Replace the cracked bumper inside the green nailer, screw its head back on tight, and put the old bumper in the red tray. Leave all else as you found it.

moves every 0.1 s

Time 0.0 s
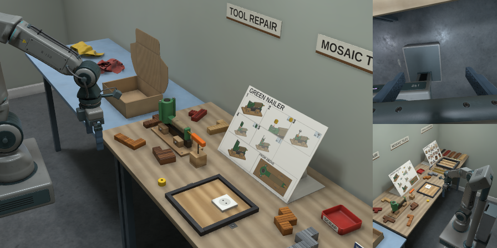C529 R430686562500600500546500411110e353587564

hold
B500500497
B500500489
B500500477
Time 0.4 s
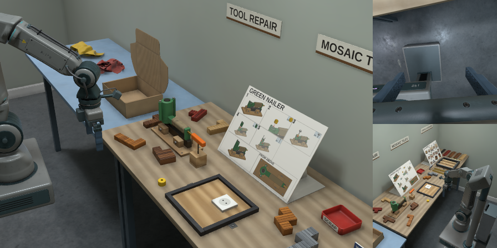C529 R430686560500600500544500410110e353587563

B500500464
R500500499 B500500453
B500500445
B500500438
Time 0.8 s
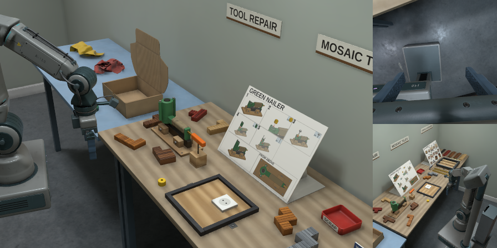C529 R429686547500600500531500405110e353587562

B500500432
B500500426
B500500422
R500500499 B500500420
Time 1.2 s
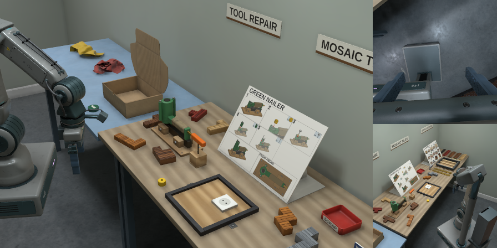C529 R424686528500600500509500400110e352587559

B500500420
B500500422
B500500426
B500500431
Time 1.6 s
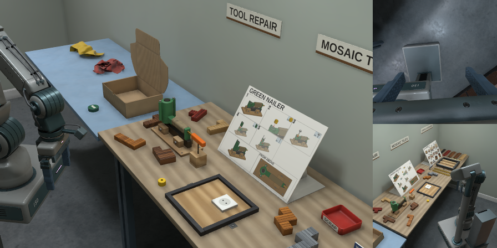C529 R414686509500600500486500401110e352587556

B500500437
B500500445
R500500501 B500500455
B500500465
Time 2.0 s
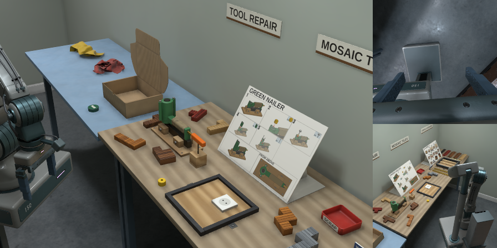C529 R404686499500600500471500404110e350587555

B500500476
R501500500 B500500488
B504500497
B514500501
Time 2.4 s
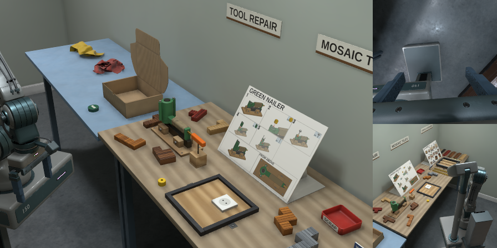C529 R403686496501600500467500406110e351587554

R501500500 B528500501
B542500500
B552500500
B557500500
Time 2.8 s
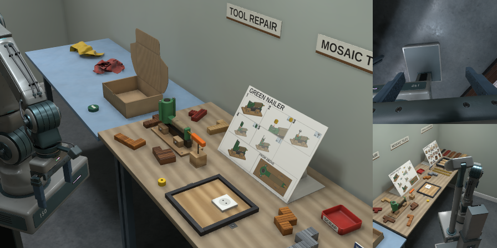C529 R421686490501600500467500405110e366587549

B558500500
B555500499
B547500499
B535500499
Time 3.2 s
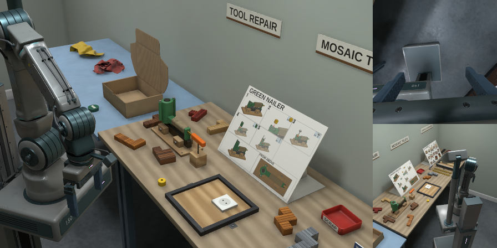C529 R443686482500600500467500406110e388587541

B521500500
B508500502
B503500509
B505500521
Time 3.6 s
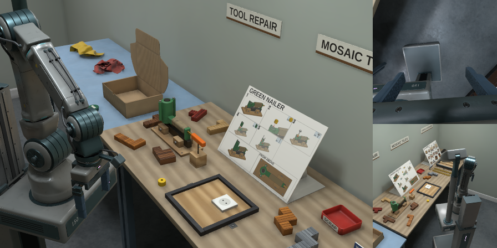C529 R447686482501600500469500405110e394587539

B511500535
R502501500 B516501547
B519501557
R501500501 B521501565
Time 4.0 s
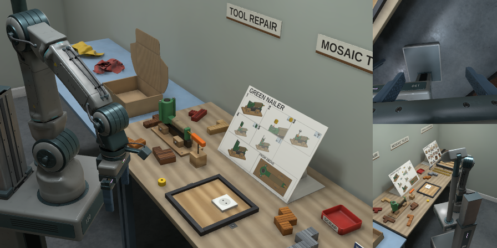C529 R463686490501600500483500401110e401587538

B523501570
B524502575
B525502577
B525502576
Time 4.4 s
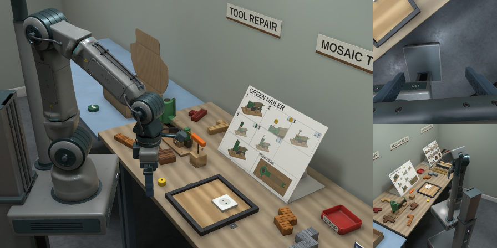C529 R484686507500600500506500400110e412587540

B524502572
B522502567
B519501559
B516501549
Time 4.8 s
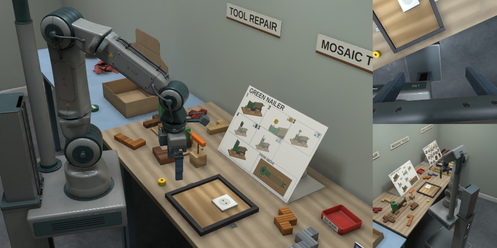C529 R499686525500600500525500403110e422587544

B513501539
B509501528
B505501514
R499500499
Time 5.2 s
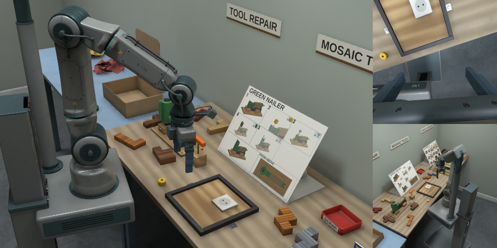C529 R503686533500600500532500405110e427587546

hold
R500500499
hold
hold
hold
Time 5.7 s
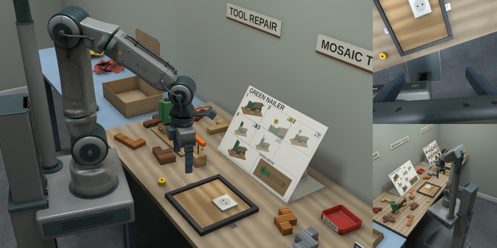C529 R503686532500600500531500405110e427587546

R504505521500499500500 B500500500
R508510542500497500500
R509512552500496500500
R510511553500496500500
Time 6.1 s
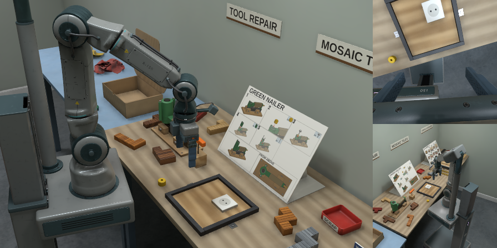C529 R505690547500600500535500406110e430587547

R509511552500496500500
R510512553500497500500
R510512553501497500500
R510512553501496500500
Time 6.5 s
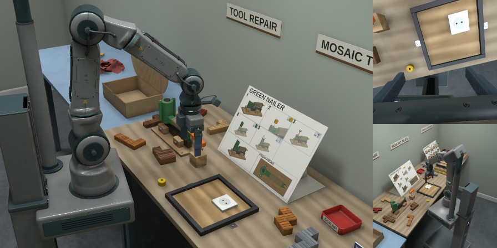C529 R509695570500600500540500408110e438587553

R509512553500496500500
R509512553500496500500
R510512552501496500500
R510512552501496500500
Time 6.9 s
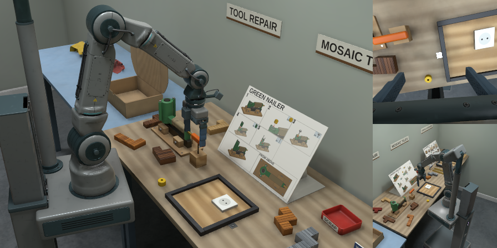C529 R513700593500600500545500411110e449590562

R509512552500496499500
R509512552500497499500
R509511550501497500500
R509510545501497500500
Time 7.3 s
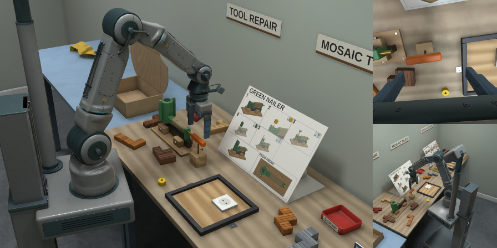C529 R516705615500600499549500413110e459595574

R505506527
R501502509
hold
hold
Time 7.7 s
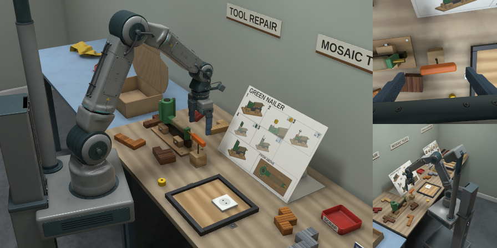C529 R517707622500600500551500414110e462597578

hold
hold
R498518494502498500500
R496535491504498500500
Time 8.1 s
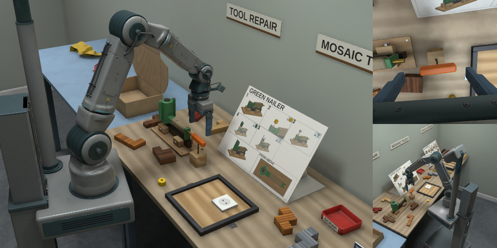C529 R517710622500600501552501414110e463597578

R497540493503499500500
R499534498
R499522500
R500509500
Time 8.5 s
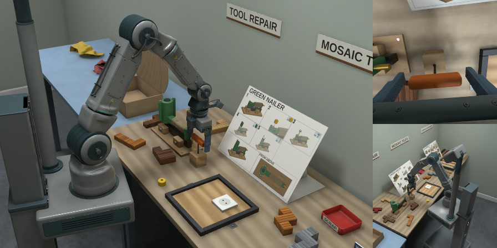C529 R516724620500600504553503415110e469601581

R500502499
hold
R500500500500500500460
R500500500500500500460
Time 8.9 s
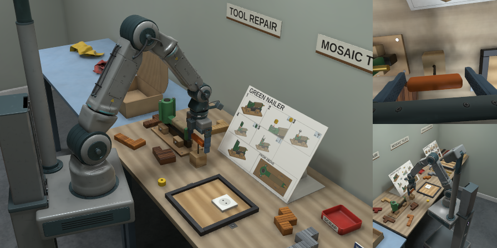C529 R516725620500600504553503415092e469601581

R500500500500500500460
R500500500500500500490
R500500500500500500490
R500500500500500500490
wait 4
R500482500499500500500
R500465501498500500500
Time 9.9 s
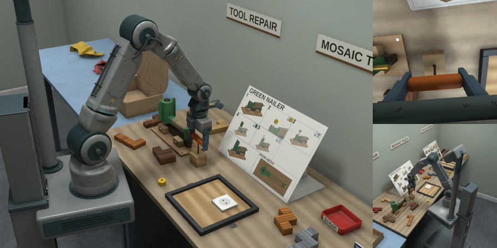C529 R516722620500600503552503415083e468600581

R499458501498500500500
R500462501498500500500
R501476501498500500500
hold
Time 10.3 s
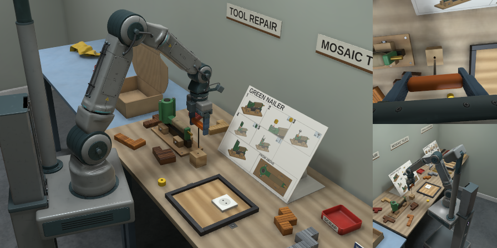C529 R516707620500600500553500415083e461596577

hold
hold
R491490513500504500500
R482479526500507500500
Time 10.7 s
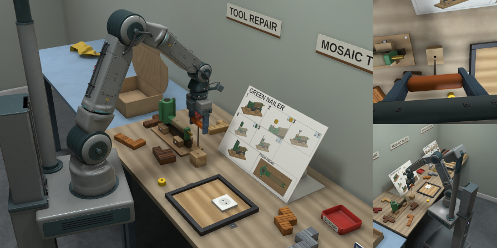C529 R515705622500600500550500414083e460596577

R476474534500509500500
R474475537500510500500
R473477539500511501500
R472479540500511501500
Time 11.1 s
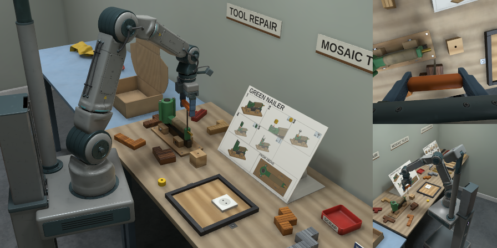C529 R503694638500600500537500407083e453594579

R472481541500510500500
R472482541500510500500
R472482541500511500500
R472483541500511500500
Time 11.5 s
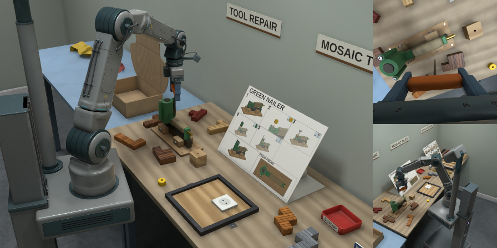C529 R491686656500600499522499402083e450596586

R472483541501510500500
R472485541501510500500
R474487538500510500500
R478490532500512500500
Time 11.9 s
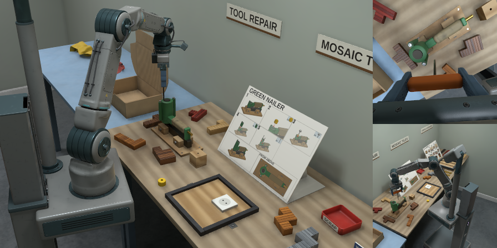C529 R478680673500600499506499400083e447599594

R487494518500527500500
R496498505500545500500
R500500499501554500500
R500500499501555499500
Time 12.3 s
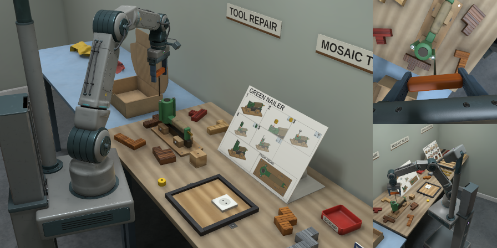C529 R475678678499600500450500413083e444601598

R500499499500555499500
R500499499500555500500
R500500500500555500500e488501505
R500500500500551500500
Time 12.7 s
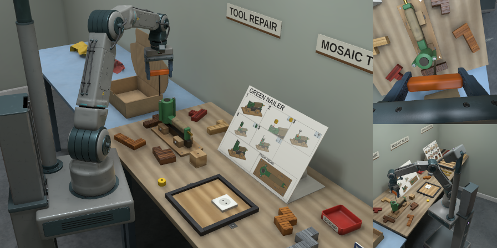C529 R475678677499600500402500478083e440601599

R499500500500532500500
hold
hold
R500500500500500500500
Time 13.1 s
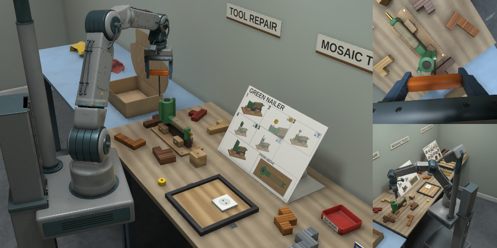C529 R475678677499600500400499506083e438601600

hold
R500501500
R500508502500501500500
R500515504500503500500
R500515504
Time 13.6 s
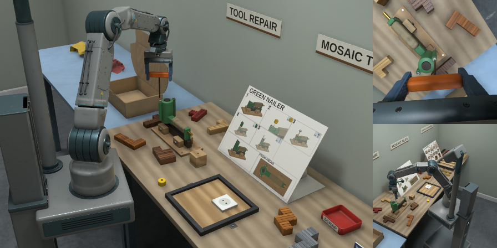C529 R475682678499600500400499509083e438602602

R500511502
R500507500
R500504500
R500505500
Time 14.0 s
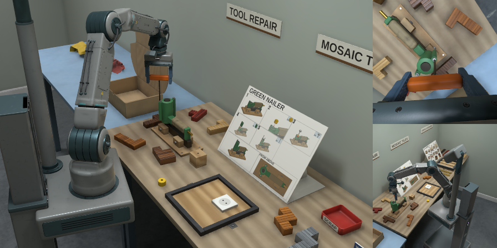C529 R475684679499600500400499509083e439602603

hold
hold
R500501500
R501498500
hold
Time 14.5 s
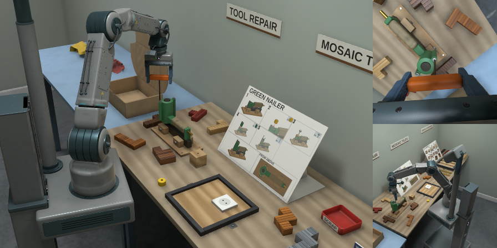C529 R475684679499600500400499509083e439603603

R501498499
R500500499
R500502499
R500504500
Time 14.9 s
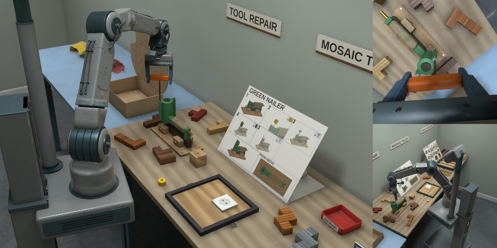C529 R475685679499600500400499509083e439602603

R500504500
R500503500
hold
hold
R500503500500478500500
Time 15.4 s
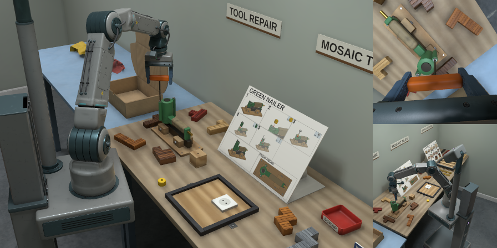C529 R475685679500600500400500505083e439603603

R500503500499456500500
R500501500500448500500
R500501500500447500500
R500501500500446500500
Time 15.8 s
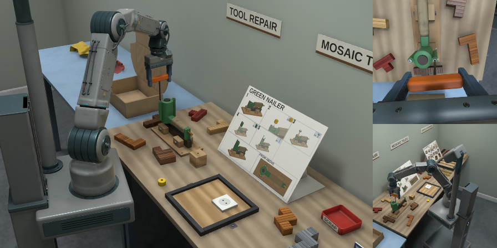C529 R475685679501600500425500433083e442602601

R501501501500447501500
R501501501500447501500
R500501501500447500500
R500501501500447500500
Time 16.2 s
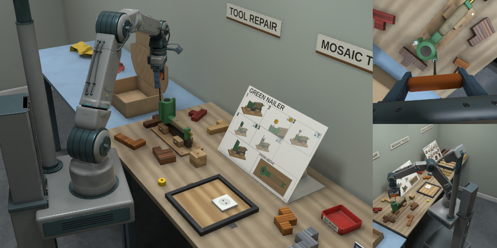C529 R475685679501600500496500400083e446602600

R500501501500447501500
R500501501500447501500
R500501500500447500500
R500501500501447500500
